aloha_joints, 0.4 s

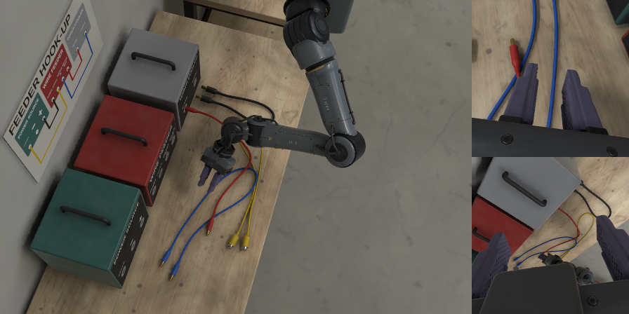R joints 149 -1 -122 85 -50 61 -120, 454 60 552, 2 13 -99, -81 -57 -9, 94. L joints -47 51 6 125 30 -71 -118, 302 554 121, 35 64 -69, 83 -55 -8, 28. Torso joints 558. Base. Camera 203 1256 1913, 1 -41 -91, -100 -6 2
[-0.828, 0.888, 0.104, 2.174, 0.531, -1.247, -2.056, 0.30, 2.603, -0.011, -2.123, 1.477, -0.878, 1.060, -2.100, 1.00, 0.558, 0.000, 0.000, 0.000]

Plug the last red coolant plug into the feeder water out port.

[-0.692, 0.621, 0.287, 1.985, 0.347, -1.235, -1.989, 0.30, 2.604, -0.012, -2.124, 1.476, -0.878, 1.062, -2.101, 1.00, 0.557, 0.000, 0.000, -0.001]
